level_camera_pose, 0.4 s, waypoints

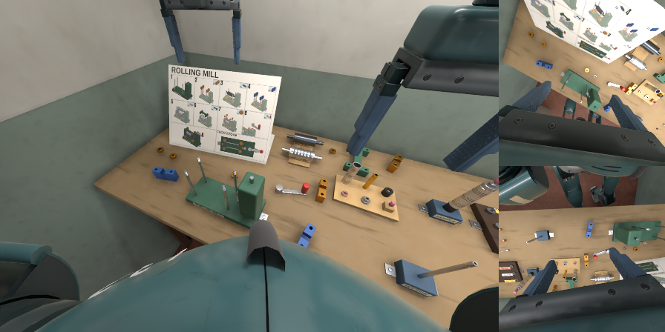R 183 132 143, -2 100 -4, -97 -1 23, 98. L -86 106 408, -1 100 0, 100 1 -7, 110. Base. Head 4 48. Camera 471, 0 74 67, 100 0 0
R546533286498600496403499523098 L478526352499600500600501493110 B500500500 E500500

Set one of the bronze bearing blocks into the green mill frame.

R554547308483598489443499582098 L478526352500600500600500493110 E500499
